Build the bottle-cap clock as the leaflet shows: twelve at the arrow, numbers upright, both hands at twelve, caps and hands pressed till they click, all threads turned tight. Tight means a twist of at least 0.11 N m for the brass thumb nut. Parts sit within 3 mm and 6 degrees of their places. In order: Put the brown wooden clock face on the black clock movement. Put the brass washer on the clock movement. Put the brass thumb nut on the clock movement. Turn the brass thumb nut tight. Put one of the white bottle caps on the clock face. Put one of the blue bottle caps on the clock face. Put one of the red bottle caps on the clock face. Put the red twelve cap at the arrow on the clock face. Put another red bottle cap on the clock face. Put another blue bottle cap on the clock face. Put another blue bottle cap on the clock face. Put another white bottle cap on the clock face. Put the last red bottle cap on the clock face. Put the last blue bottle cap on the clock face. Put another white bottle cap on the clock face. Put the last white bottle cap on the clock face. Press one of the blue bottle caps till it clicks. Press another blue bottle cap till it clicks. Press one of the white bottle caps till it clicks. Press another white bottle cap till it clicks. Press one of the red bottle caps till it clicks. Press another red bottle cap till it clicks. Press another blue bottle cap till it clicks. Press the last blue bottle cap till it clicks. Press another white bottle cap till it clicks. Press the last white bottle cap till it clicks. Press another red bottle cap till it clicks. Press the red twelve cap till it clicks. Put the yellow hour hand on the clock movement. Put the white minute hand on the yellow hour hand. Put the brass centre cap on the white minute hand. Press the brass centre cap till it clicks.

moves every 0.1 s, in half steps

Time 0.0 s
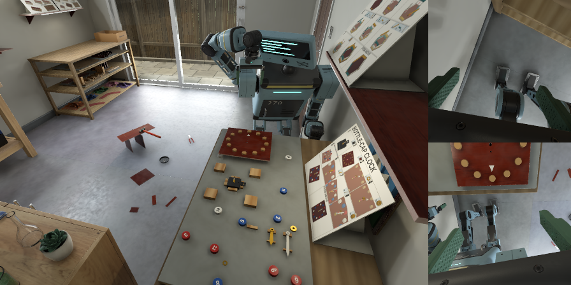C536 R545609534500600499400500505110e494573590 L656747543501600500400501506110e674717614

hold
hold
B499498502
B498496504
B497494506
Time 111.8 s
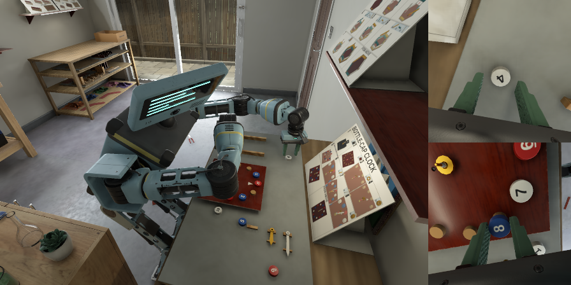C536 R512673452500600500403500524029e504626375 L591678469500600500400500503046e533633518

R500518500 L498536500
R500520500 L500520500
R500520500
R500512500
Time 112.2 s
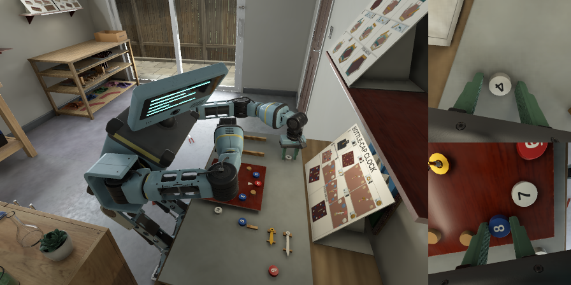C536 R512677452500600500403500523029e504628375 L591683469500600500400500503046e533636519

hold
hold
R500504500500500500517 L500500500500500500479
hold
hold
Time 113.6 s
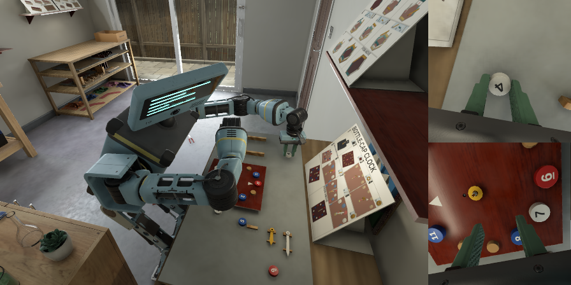C536 R516669436501600500404500528046e503625364 L588676467500600500401500512029e533633519

R530488381500510502500 L426458450500564502500
R530492381500510502500 L409468439500578500500e497486510
R532494381498510500500 L400480434500586500500e500486498
R530496381498510500500 L396486432500588502500
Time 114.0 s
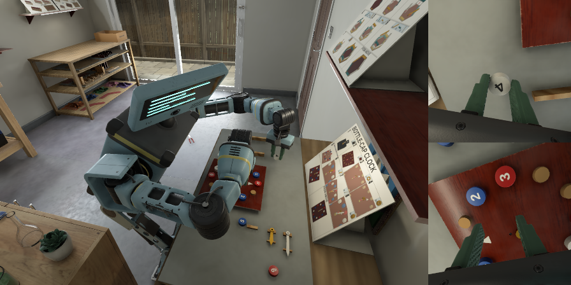C536 R523668410500600500406500535046e495626342 L568669453501600500424501565029e532630520

R530496381500510500500 L396488430499590504500
R532498379500510502500 L394492429500590502500
R532500379500510502500 L396494430500590502500
R532502381500510500500 L398496432500588502500e505490450
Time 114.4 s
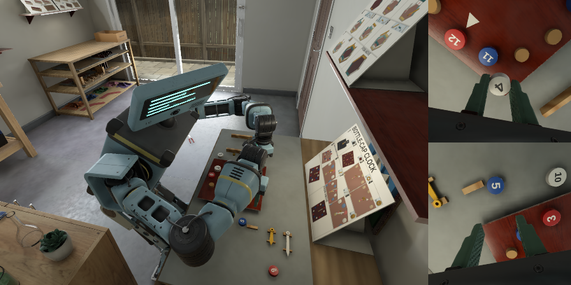C536 R529667384500600501409499542046e484628326 L546668438500600500482500598029e533630513

R532502383498510500500 L396498430500588502500e501468446
R532504381498510500500 L396498430498590502500e500470439
R530508381500510500500 L396502432500590502500
R530508381500510500500 L398504432500588502500
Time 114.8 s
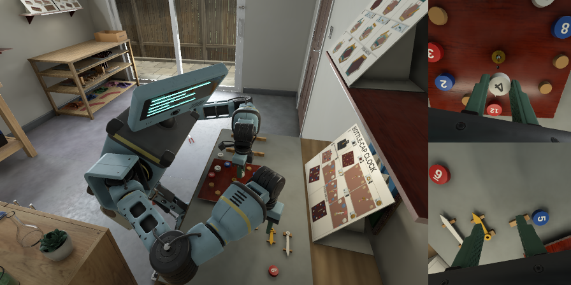C536 R536669358500600501413499549046e475630317 L523668423500600500548499588029e534626500

R532508383498510498500e473496478 L400504430498588502500
R531516387498510500500 L402510432498586502500
R525520404500508500500 L415514444500572500500
R517524434500506500500 L439516460500552500500
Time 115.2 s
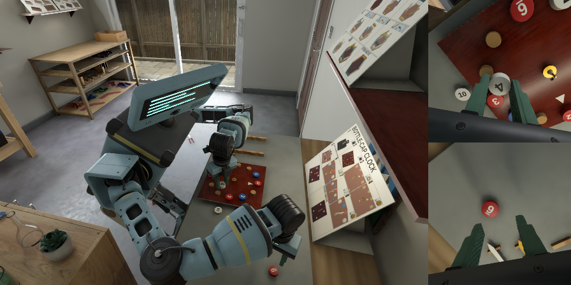C536 R542672335500600501416499555046e470631313 L503670410501600501588499547029e531628482

R511518463 L467514477500530502500e492504471
R506508487
L498502500
hold
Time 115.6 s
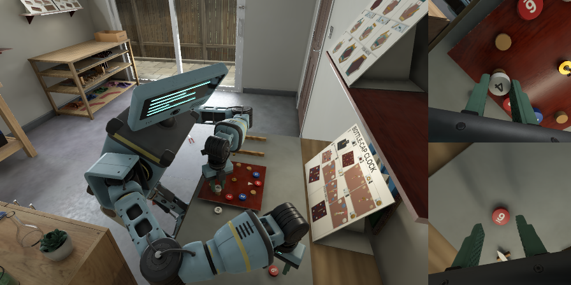C536 R543674332500600500417500555046e470632313 L501671408500600500592500539029e530628478

L500500500
R500512502 L500504500
R499532504 L500510500500498500500
R499544504 L498516500500496500500
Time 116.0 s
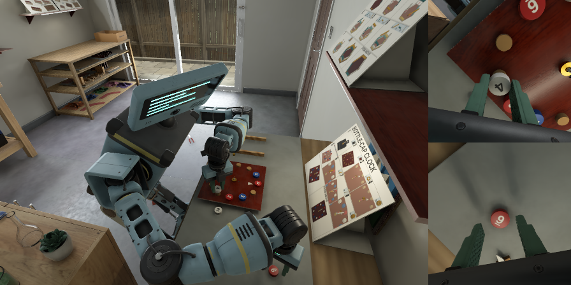C536 R543678333500600500417500555046e470633312 L500673408500600500592500540029e530629477

R500542502 L498520498
R500528502 L500522498
R500514502 L500522500
L500516502
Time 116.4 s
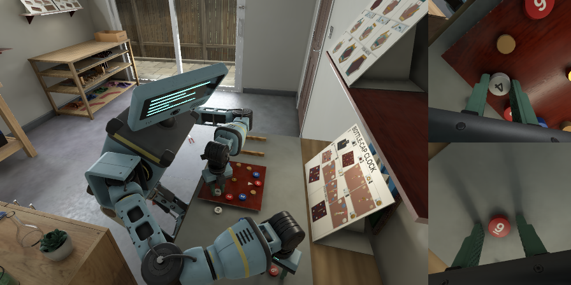C536 R543683333500600500417500555046e469636312 L500677407500600500591500541029e530631477

L500508500
L500504500
hold
hold
R500500500500500500479 L500504500500500500510
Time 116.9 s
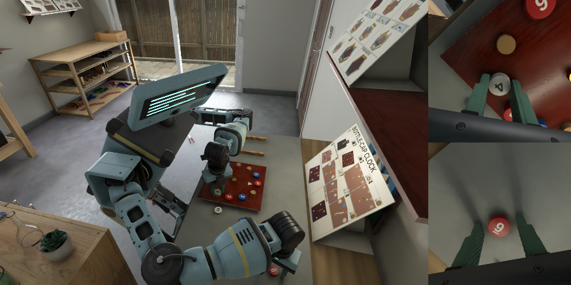C536 R543683333500600500417500555045e469636312 L500678407500600500591500541029e530632478

L500504500500500500508
hold
hold
R500488500 L500488500
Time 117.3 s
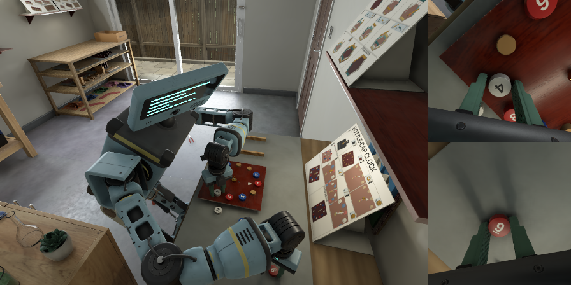C536 R543683333500600500417500555029e469636312 L500678407500600500591500541037e530632478

R500466500500500500495 L500468502
R497452520500486500500 L503452521500494500500
R491454555500464500500 L509448552500484500500
R486462589500444500500 L517454583500476500500e516470579
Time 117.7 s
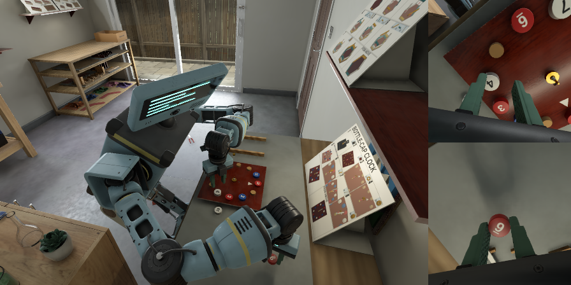C536 R542674341500600500408500539029e470633313 L502668415500600500588500548037e531628482

R485470609500430500500 L520466604500472500500
R484480617500424502500e531484526 L519474612500468500500e509470614
R482484619502422502500 L521480614502466500500e498466623
R482488621502422502500 L521486618502466500500e489476630
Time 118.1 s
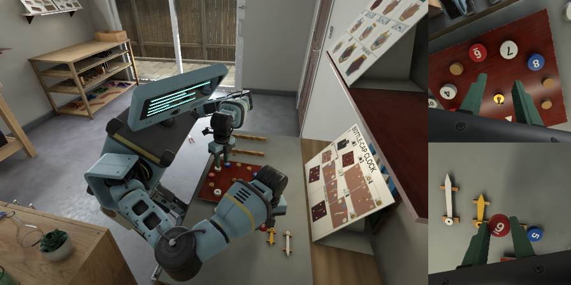C536 R538670366500600500401500483029e477630319 L506663439500600500574500567037e533621507

R482492621502422500500 L521492618502466500500e481494631
R482492621500422500500 L521492618500466500500e470506631
R482496621500422502500 L521494618500466500500e459512630
R484496619502422502500 L521496616502466500500e447510626
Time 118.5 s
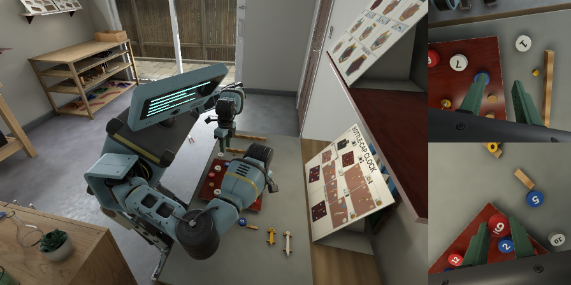C536 R534668392500600499428500431029e488628330 L511661464501600499555500584037e527622535

R482500621502420502500 L521500618502466502500e433516622
R482498621502420500500 L521500618502466500500e422518617
R482500621500422500500e539476584 L519504617502466500500
R482504619500422500500e535472589 L519506614500468500500
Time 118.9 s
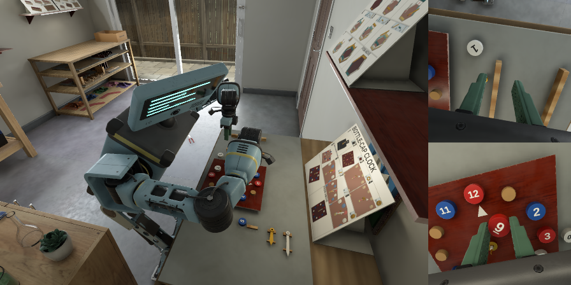C536 R530668419500600499480499402029e498626347 L515662490500600500531500595037e510626561

R482504619500422500500 L519508612500468500500
R482508619502422502500 L516514593502472500500
R484510617502424502500 L513516566502480500500
R485514597500436500500 L507514535500490500500
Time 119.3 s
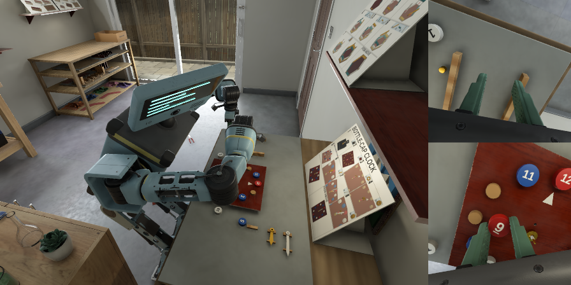C536 R526670444500600500536500407029e504625369 L518665508500600499514501599037e491631576

R489516567500454498500 L504506513
R495514538502474500500
R500508514502490500500 L500500498
R500502502500498500500
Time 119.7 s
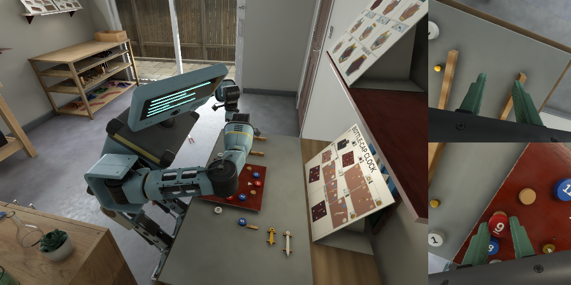C536 R525672451500600500552500414029e505627378 L518665509500600499513501599037e489632577

hold
hold
R500506500500502500500
R500512498500504500500
R500518498500504500500
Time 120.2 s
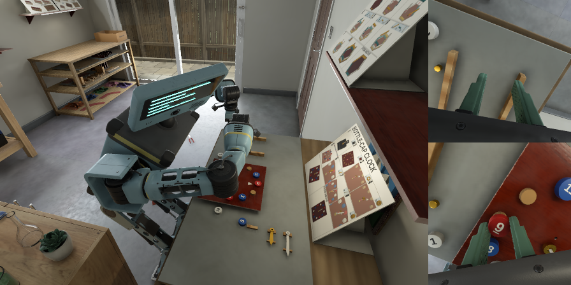C536 R525674451500600500551500414029e505627378 L518665509500600499513501599037e489632577

R500520500
R500522500
R500520500
R500512500
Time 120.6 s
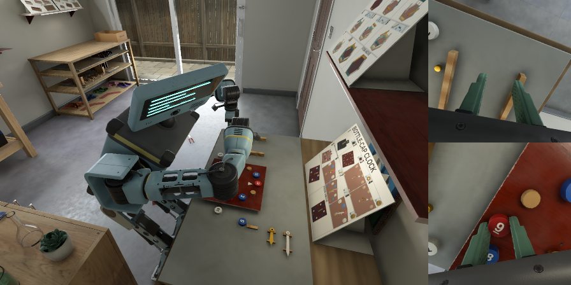C536 R525678451500600500550500413029e505630377 L518665509500600499513501599037e489632577

hold
hold
R500506500500500500510
R500506500500500500508
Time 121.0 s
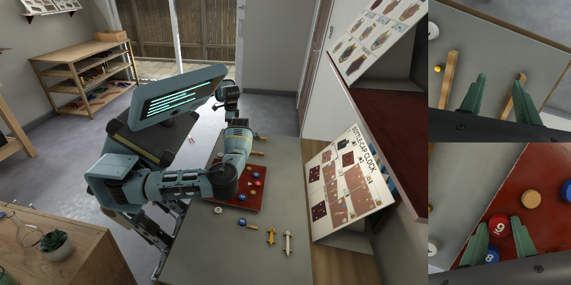C536 R525678451501600500550500413039e505630377 L518665509500600499513501599037e489632577

hold
hold
R500486500
R500464500
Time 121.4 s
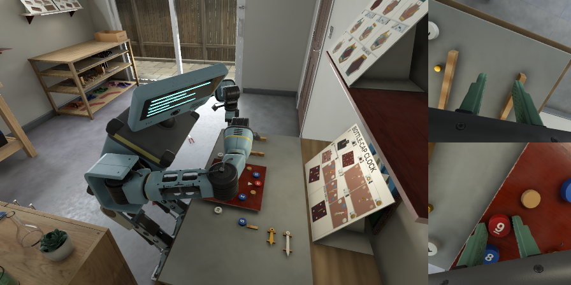C536 R525676451501600500550500413037e505630377 L518665509500600499513501599037e489632577

R500448500
R500446500
R500460500
R500480500
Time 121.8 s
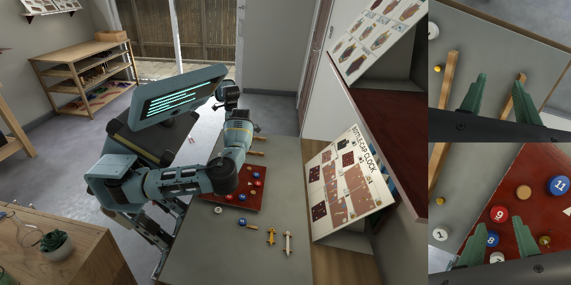C536 R525667451501600500550500413037e504624378 L518665509500600499513501599037e489631577

R500496500
hold
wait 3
B499505500
B497513500
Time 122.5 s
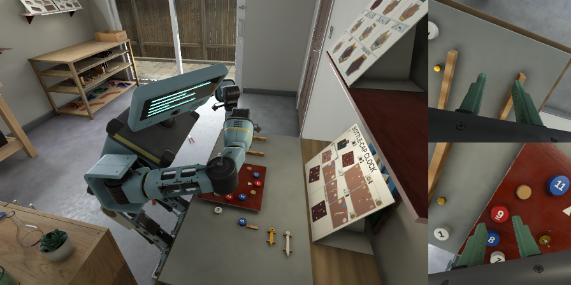C536 R525667452501600500550500413037e504624379 L518665509500600500513500599037e490632578

B494521500
B493526500
B492529500
B493527500
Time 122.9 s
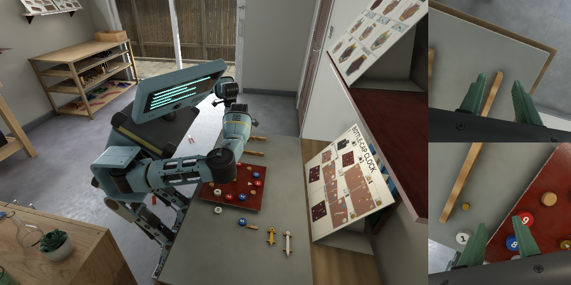C536 R525667465501600500550500413037e504624390 L518665522500600499513501599037e489631588

B494522499
B497514500
hold
hold
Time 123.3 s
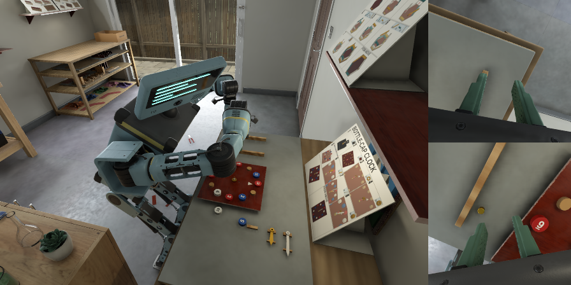C536 R525667470501600500550500413037e504624397 L518665527500600499513501599037e489632596

hold
hold
hold
hold
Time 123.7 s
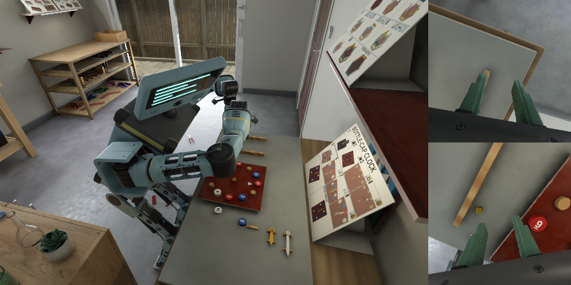C536 R525667469501600500550500413037e504624396 L518665527500600499513501599037e489632595

hold
R501500496500500500509 L499500496500500500509
R499500478 L493502475
R498500453500502500500 L489502448
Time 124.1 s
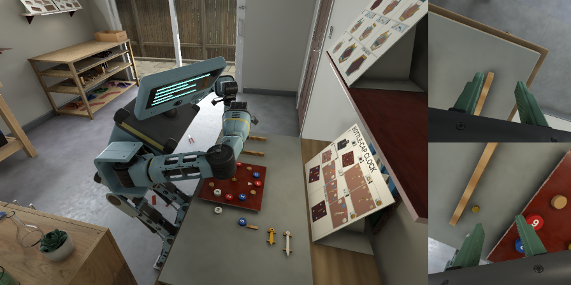C536 R525667466501600500550500413046e504624394 L517666523500600499513501599046e491631594

R499502419500508500500 L483504413500498500500
R500502395500512500500 L479506388500496500500
R499502383500516502500 L474510376502494500500
R498502381500520502500e486506440 L470514375502492500500e602476382
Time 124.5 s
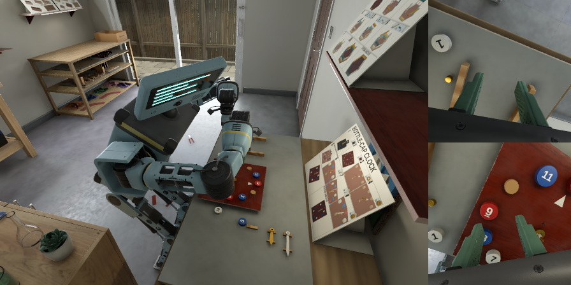C536 R525667444500600500540499408046e501626375 L512667499500600500510500599046e512629577

R498502379500522500500e460506394 L468518379500492500500e589476377
R496502378502524498500 L466522389500492500500e571484378
R496502378502528500500 L471526413498494500500
R498506381500530502500 L481528447
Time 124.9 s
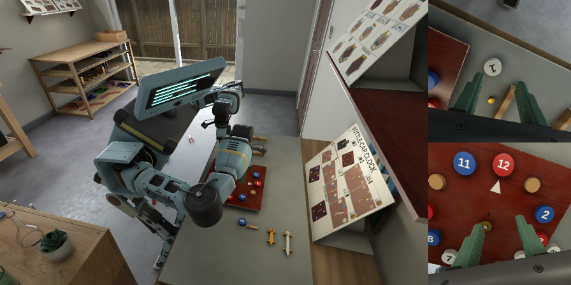C536 R524668417500600501522501402046e490627352 L506672477500600500505500600046e527625552

R497506383498530502500 L491520479498498500500
R497506383498532500500
R497510383500534500500 L500500500500500500500
R497514385500534500500
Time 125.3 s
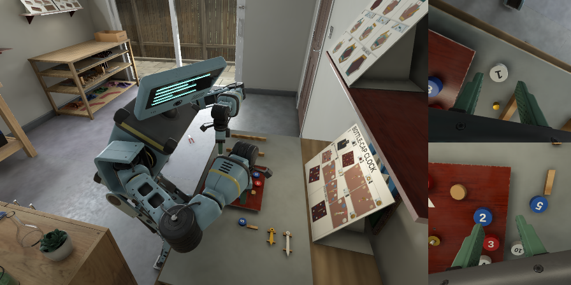C536 R523670391500600500497500400046e476631336 L505674476500600500505500600046e529627549

R499520399500530500500e438506451
R499526419500524500500
R500540454500514502500
R500554484
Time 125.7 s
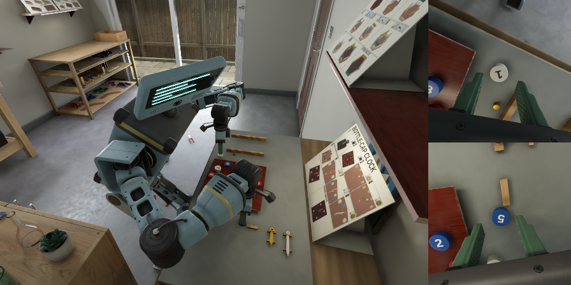C536 R523677377500600501482501402046e465633328 L505674476500600500505500600046e529627549

R500548498498500500500
R500534500
R500518502
hold
